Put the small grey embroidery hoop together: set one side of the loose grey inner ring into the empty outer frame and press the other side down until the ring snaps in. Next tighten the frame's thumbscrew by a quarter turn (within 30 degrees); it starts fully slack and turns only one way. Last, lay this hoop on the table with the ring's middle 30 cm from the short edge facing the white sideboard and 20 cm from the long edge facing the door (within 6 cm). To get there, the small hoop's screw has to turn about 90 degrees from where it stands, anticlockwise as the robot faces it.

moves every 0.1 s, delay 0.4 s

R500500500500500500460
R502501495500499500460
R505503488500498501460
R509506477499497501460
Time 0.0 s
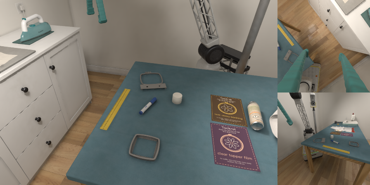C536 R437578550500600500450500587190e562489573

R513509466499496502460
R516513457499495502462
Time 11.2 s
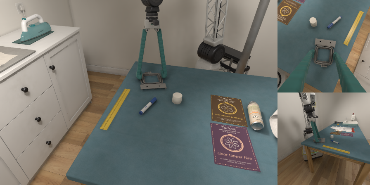C536 R519646491502598480400500490120e611475570

R500495503500500500460
R500491506501500500460
R499491508501501500460
R499495509
R499498510501500500460
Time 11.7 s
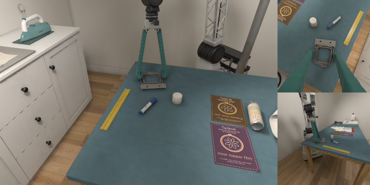C536 R519646491502598480400500490120e611475570

R500499511502500500460
R499500511502500500460
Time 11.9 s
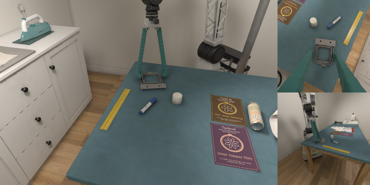C536 R520644492502598480400500490120e612475571

R499500510502500500460
R499502510502500500460
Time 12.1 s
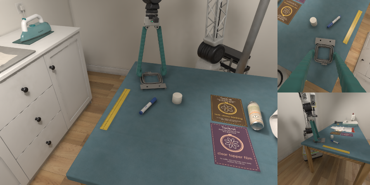C536 R519643494502598481400500491112e613475571

R499503509502500500464
R500504506
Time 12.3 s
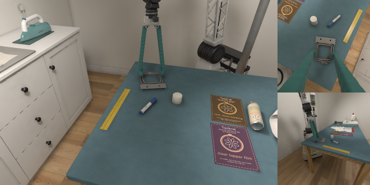C536 R519643496502598482400500491090e613474572

R500506502
R500506501
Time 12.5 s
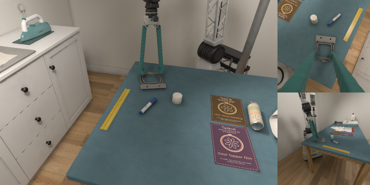C536 R519643499502599483400500491072e613474572

R500505500
R500505500
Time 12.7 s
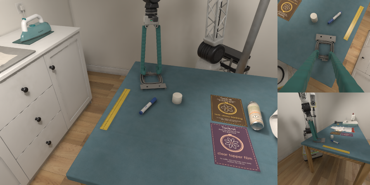C536 R519643500502599484400500491058e613474573

hold
hold
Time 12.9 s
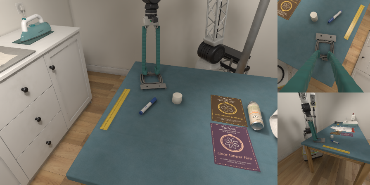C536 R519644501502599484400500491041e613474572

R500496501500500500490
R500489505500500500490
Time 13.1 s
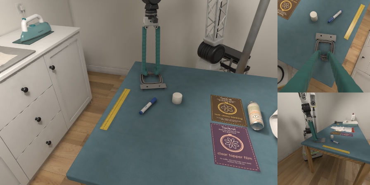C536 R519645501502599484400500491040e613474572

R499490518501500500490
R498497529502500500500
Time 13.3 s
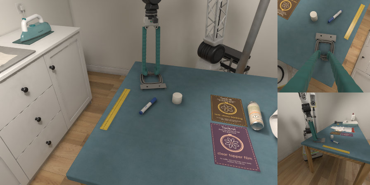C536 R519645501502599485400500491040e613474572

R498503529503500500482
R499504520
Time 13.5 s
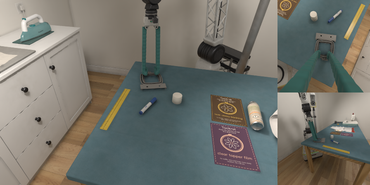C536 R519644501502599485400500491040e614474573

R499507510
R499508504
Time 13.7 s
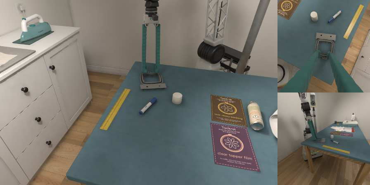C536 R518642504501599485400500491038e615474574

R500509501
R500509500
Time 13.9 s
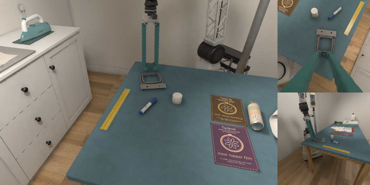C536 R518642510502599486400500491030e616474576

R500508500
R500509500
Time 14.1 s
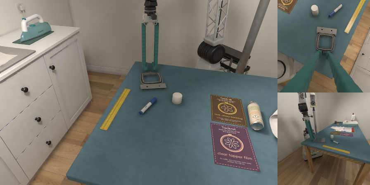C536 R518644513501599486400500491023e616474576

hold
hold
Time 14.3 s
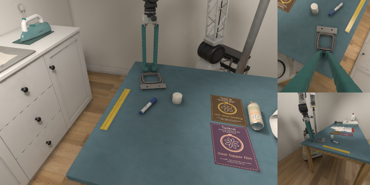C536 R518646513502599487400500491020e615474575

hold
R500508498
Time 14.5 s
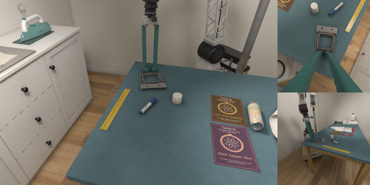C536 R518646513501599487400500491019e615474575

R500508497
R501508496
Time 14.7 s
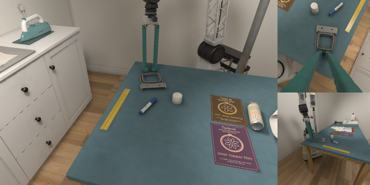C536 R518646513500599486400499491019e615474576

R500508496
R500509496
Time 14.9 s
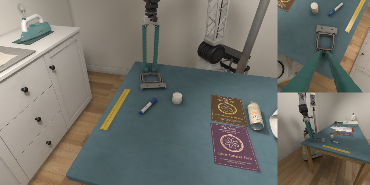C536 R518646513500599486400499491019e616474576

R500509496
R500509495501500498500
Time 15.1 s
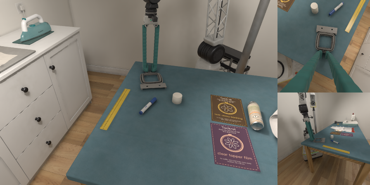C536 R518646513500599487400499491019e616474576

R500509495
hold
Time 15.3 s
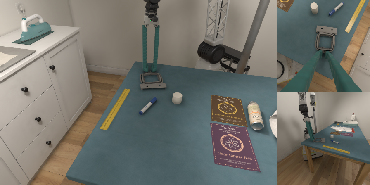C536 R518646513500599487400499491019e616474575

hold
hold
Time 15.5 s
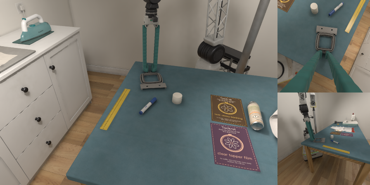C536 R518646512500599487400498491019e616474575

R500503499
R500497499500500498540
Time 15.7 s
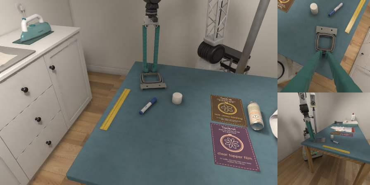C536 R518646511500599487400499492019e615474575

R500489499500500499540
R500482498500500499540
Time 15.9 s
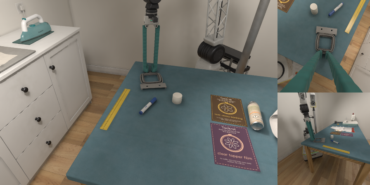C536 R518646511500599488400499492019e615474575

R501482490499500499540
R501487481498499499540
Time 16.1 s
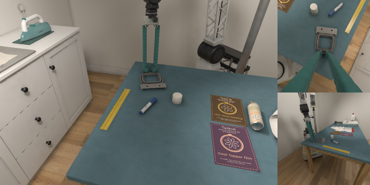C536 R518646511500599488400499492020e615474575

R502494474496499500540
R502499470495500500540
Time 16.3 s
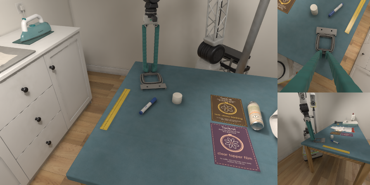C536 R518644511501599488400500492020e616474575

R503502469495500499540
R503503469495500499540
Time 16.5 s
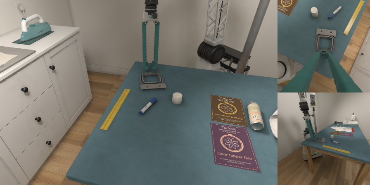C536 R518640509501599487400500492024e617474575

R502504469495500499540
R502503469494500500540
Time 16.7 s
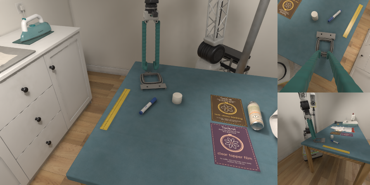C536 R518638504501599485400500491040e616474575

R502503469494500500540
R502502470494500500540
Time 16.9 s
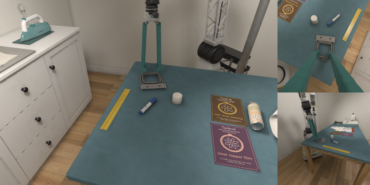C536 R519639496502598482400500491063e614474572

R502503470495500499540
R503502471495500499540
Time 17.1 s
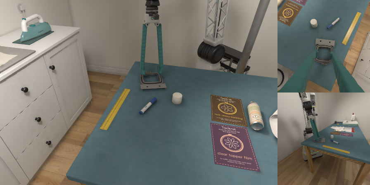C536 R520640489502598480400500491081e613475571

R502502477495500500540
R502501483496500500540
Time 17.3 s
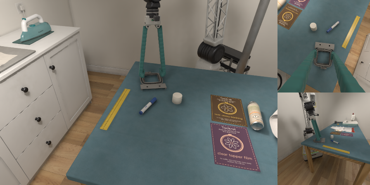C536 R520640483502597476400500491099e611475569

R501500489497500500534
R500500493
